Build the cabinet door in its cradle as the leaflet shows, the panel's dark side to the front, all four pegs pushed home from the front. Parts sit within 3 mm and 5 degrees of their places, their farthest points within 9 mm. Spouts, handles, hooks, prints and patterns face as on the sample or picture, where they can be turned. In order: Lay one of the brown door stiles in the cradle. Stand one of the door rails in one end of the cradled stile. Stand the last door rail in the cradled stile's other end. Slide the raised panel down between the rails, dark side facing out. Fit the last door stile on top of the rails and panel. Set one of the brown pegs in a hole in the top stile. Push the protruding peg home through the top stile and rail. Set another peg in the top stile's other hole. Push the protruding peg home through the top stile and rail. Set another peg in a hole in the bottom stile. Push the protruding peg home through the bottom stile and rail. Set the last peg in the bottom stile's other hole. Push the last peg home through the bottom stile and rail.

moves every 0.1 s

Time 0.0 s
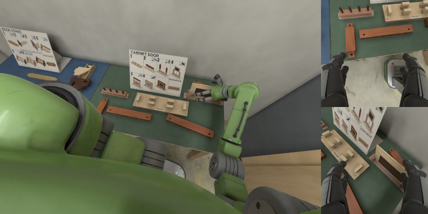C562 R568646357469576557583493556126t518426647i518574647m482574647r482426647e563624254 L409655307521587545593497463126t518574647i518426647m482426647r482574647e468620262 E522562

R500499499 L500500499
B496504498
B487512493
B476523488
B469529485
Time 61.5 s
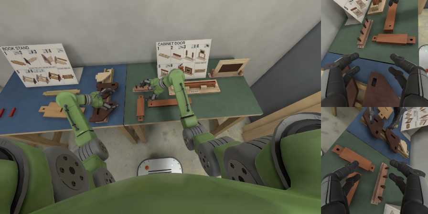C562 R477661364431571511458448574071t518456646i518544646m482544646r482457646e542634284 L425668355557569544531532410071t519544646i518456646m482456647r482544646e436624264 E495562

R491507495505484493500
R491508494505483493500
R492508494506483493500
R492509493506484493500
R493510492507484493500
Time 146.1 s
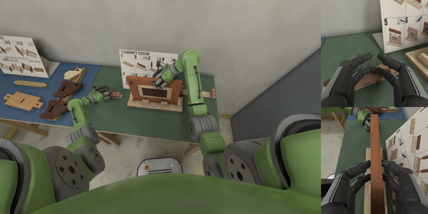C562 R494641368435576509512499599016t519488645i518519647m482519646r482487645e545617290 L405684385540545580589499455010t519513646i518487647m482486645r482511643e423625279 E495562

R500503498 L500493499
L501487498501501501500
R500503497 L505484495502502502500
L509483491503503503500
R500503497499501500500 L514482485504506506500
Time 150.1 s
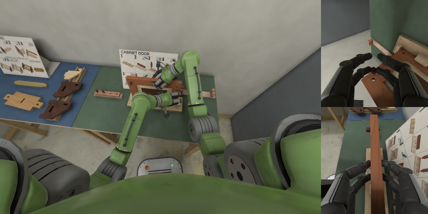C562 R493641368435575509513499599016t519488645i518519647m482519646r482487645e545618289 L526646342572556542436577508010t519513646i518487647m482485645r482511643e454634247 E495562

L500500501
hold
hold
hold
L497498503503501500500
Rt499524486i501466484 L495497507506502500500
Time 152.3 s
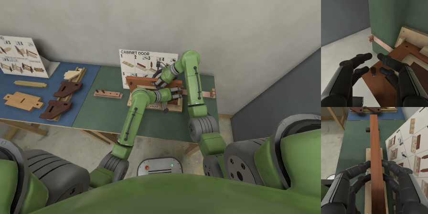C562 R493641368435576509513499599016t518488645i518520647m482519647r482487645e545618289 L525645349573553543436576513010t519513646i518487647m482480646r482520644e456633252 E495562

Lr500498502
hold
Lm500501500r500500502
Lr500500501
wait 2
L499500493
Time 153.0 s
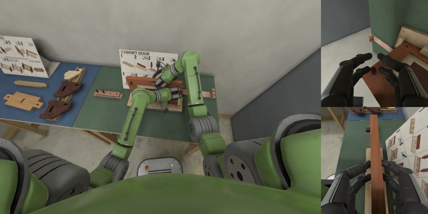C562 R493641368435576509513499599016t518488645i518520647m482519647r482487645e545618289 L525645349573553543436576513010t519513646i518487647m482482646r482518647e456633252 E495562

L498500486
L498499484501498500500
L498498486501497500500
L499499492500495499500
L500499498500494499500
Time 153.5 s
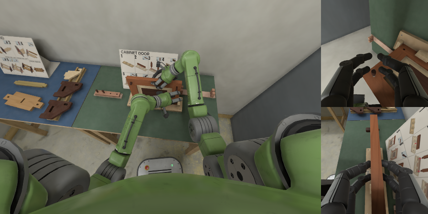C562 R493641368435576509513499599016t518488645i518520647m482519647r482487645e545618290 L524645344570553548436576509010t519513646i518487647m482482646r482518647e453634245 E495562

hold
L500499500500499500500
hold
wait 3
Lt500495500i500505500m500504500r500495500
hold
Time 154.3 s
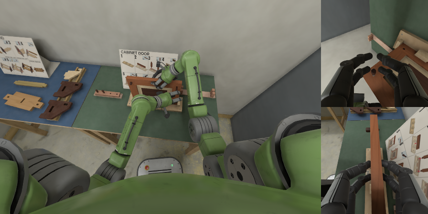C562 R493641368435576509513499599016t518488645i518520647m482519647r482487645e545618290 L524645344569553549436576508006t519511647i518489647m482484646r482516647e453634245 E495562

Lt500495500i500506500m500504500r500495500
Lt500495500i500506500m500504500r500495500
Lt500495500m500504500r500495500
Lm500504500r500495500
Li500503499m500505500r500495500
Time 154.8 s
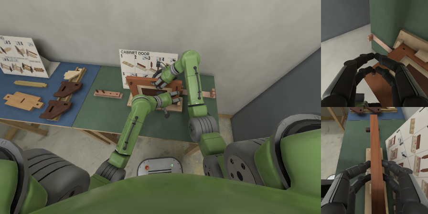C562 R493641368435576509513499599016t518488645i518520647m482519647r482487645e545618290 L524645344569553549436576508000t519506647i518493648m482489646r482509647e453634245 E495562

Lt500498499m500505500r500495500
Rt501524486i499465484m499466484r499530482 Lm500505500r500496500
Lt500497499i500505498m500501500r500498499
Lt500494498i500509496m500505498r500494497
L500499500i500508496
L501499502t500495498i500508497m500504498r500495498
R499503498 L501499504
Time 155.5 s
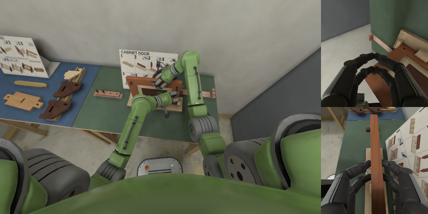C562 R493641368435576509513499599016t519488645i518520647m482519647r482487645e545618290 L525645344569553549436576508000t519505647i518493648m482493647r482506646e453634245 E495562

R499503497 L501499505
R499503496 L501499504t500496498i500507497
R499504495t500524486m499465483 L500499504500499500500r500496498
R499504493 L500499505i500508496
R498505492 L501498507i500507496r500496498
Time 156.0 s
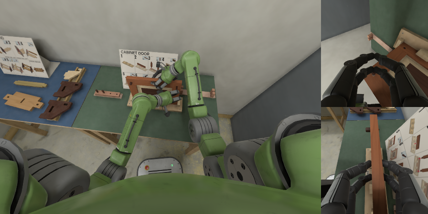C562 R493641368435576510514498599016t519489644i518521647m482520647r482489644e545618289 L525645346569553549436576508000t519505647i518493648m482492646r482505646e454634247 E495562

R498505492i499463482m499463482r499528483 L501498508i500507497
R498505492 L501498509
L501498509
L501497509i500507497
L501497508t500497498
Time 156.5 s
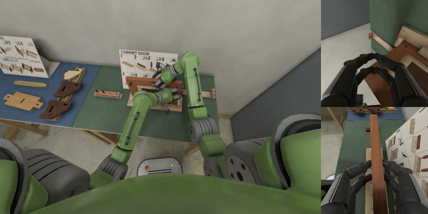C562 R493641367435575511514498599016t519489644i518521648m482521647r482489644e545619288 L525645349569553549436576507000t519505647i518493647m482492646r482505646e455634249 E495562

R499505493r499527484 L501498508
L501498509i500506497
R498505493 L501497509t500497498
L501497509
R498505493t500519491i500460479m500460480r500526485 L502497509
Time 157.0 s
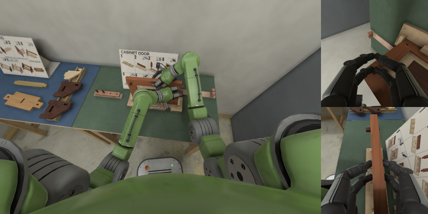C562 R493641366435575511514498599016t519490644i518522648m482522647r482490644e545619287 L526645352569553549436576507000t519506646i518494647m482492646r482505646e456633252 E495562

R498506491 L502497509r500496499
R498506489 L502496509i500505498
Lt500497498
hold
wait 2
R498506493 L501496505t500500499i500502498m500501499r500499499
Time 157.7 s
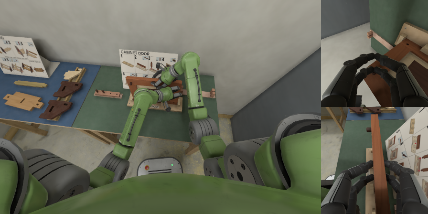C562 R493641366435576511514497599016t519493644i518525648m482525648r482493643e545619287 L526645352569553549436576507000t519506646i518494647m482492646r482505645e456633252 E495562

R499505496 L500496500t500508500i500492500m500494500r500507501
R500504500 L499497494t500516500i500483500m500487501r500515501
R500503503 L497500488500500499500t500516501i500482501m500486502r500516502
R500503502t500519489i500461480m500462481r500527484 L494505483499500498500m500490501r500513501
Ri500463481m500464482 L492509481499499496500t500503500i500495500r500506500
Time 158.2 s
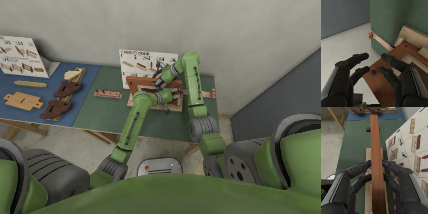C562 R493641367435575510513499599016t519489645i518521648m482520647r482489644e545618289 L525645349569553550436577507027t519522646i518479647m482481647r482519647e454634248 E495562

L489514483498497492500i500499500r500502500
Rt499521488 L485519486497495490500t500499500i500501500
L481523491496493487500
L478525494495493485500
L475524496494492484500r500499500
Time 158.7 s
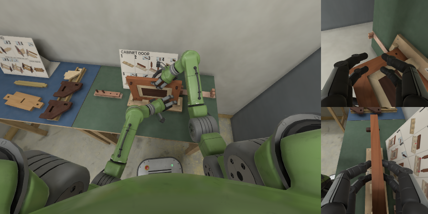C562 R493641368435576509513499599016t518489645i518521648m482521647r482489644e545618290 L516655342574541553453588496030t519523646i518477647m482478647r482523647e450636235 E495562

L473522498494492484500t500499500i500501500
L471520500493492485500
L469517501492492486500
L466515503491491486500
L465512506490491486500
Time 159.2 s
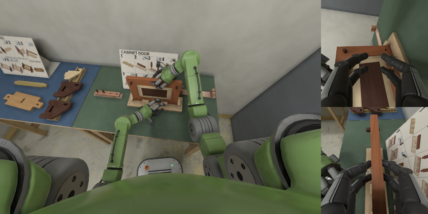C562 R493641368435576509513499599016t518489645i518521648m482521647r482489644e545618290 L500665342575528560481596478028t519522646i518478647m482478647r482522647e452637228 E495562

L463509508489491487500
L461508509489491488500
L460505510489491489500
L459503512489490489500
L458501513488490489500
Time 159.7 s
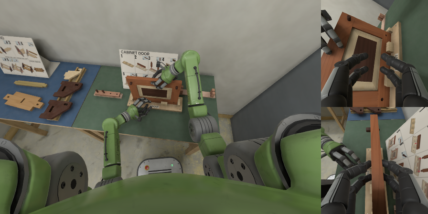C562 R493641368435576509513499599016t518489645i518521648m482521647r482489644e545618290 L479669348570524567509591458028t519522646i518478647m482478647r482522647e455638233 E495562

L458500515488490490500
Rt500521489r500529483 L457498516488489490500
L456497516488489490500
L456497517488489491500
L457497517488489491500
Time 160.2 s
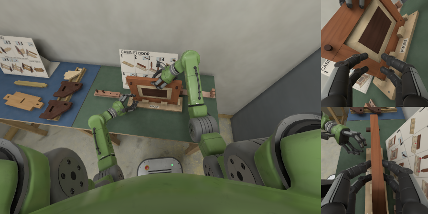C562 R493641368435576509513499599016t519489645i518521648m482521647r482489644e545618289 L455668356562527574534575444028t519522646i518478647m482478647r482522647e452638243 E495562

L457496518488488491500
L457496518488488491500
L458497518489488491500
L458498518489487491500
L459499517489487491500
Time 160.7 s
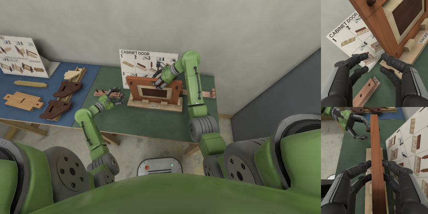C562 R494641368435576509513499599016t519489645i518521648m482521647r482489644e545618289 L432667366551533580559554440028t519522646i518478647m482478647r482522647e444636254 E495562

L461500517489487491500
L462501517490487491500
L463502516491487490500
L465505515491487490500
L466506514491487490500
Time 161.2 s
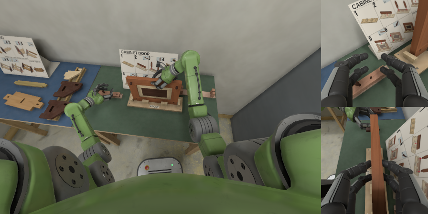C562 R494641368435576509513499599016t519489645i518521648m482521647r482489644e545618289 L413668374540539583578533447028t519522646i518478647m482478647r482522647e435632264 E495562

L467508513491487489500
L470509512492487489500
Rt500522488i500464482m499465483r500529482 L474512511493488490500
L477513511494489491500
L482515510495491492500
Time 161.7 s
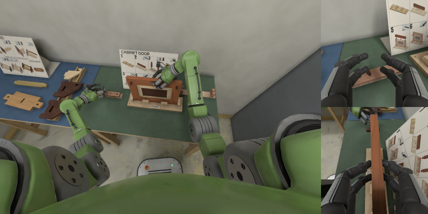C562 R494641367435576509513499599016t519489645i518521648m482521647r482489644e545618289 L395675382529544585593507465028t519522646i518478647m482478647r482522647e426628272 E495562

L488515508497493494500
L495515507498496497500
L499514506499498499500
L501511504
L502508502
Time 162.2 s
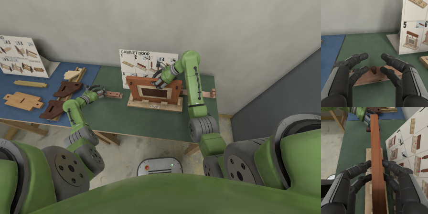C562 R494641367435576509513499599016t519489645i518521648m482521647r482489644e545618289 L392683386526545585596500471028t519522646i518478647m482478647r482522647e422625278 E495562

L502504501
L501501501
L501500500
hold
hold
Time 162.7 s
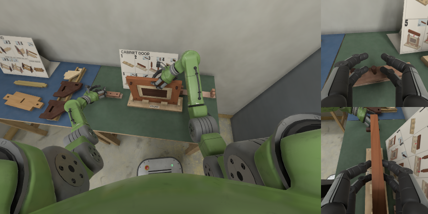C562 R494641367435576509513499599016t519489645i518521648m482521647r482489644e545618289 L392684387526545585596500471028t519522646i518478647m482478647r482522647e421625279 E495562

hold
hold
L502499499
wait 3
L500498500
L500498501
hold
